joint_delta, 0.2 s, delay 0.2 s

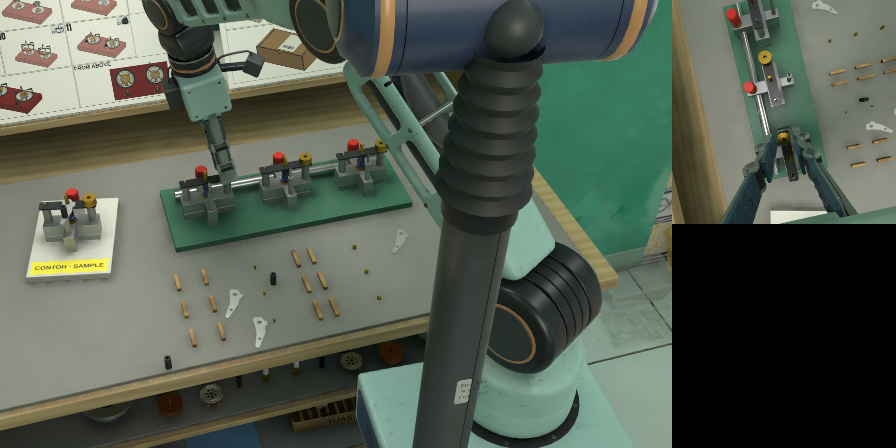R joints -34 43 -7 74 -5 67 115, 552 251 106, 1 -17 -99, -100 -10 1, 27. Torso joints 300. Camera -565 379 979, 72 -20 -66, -24 -97 2

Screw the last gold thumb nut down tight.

R617459640570456425071500
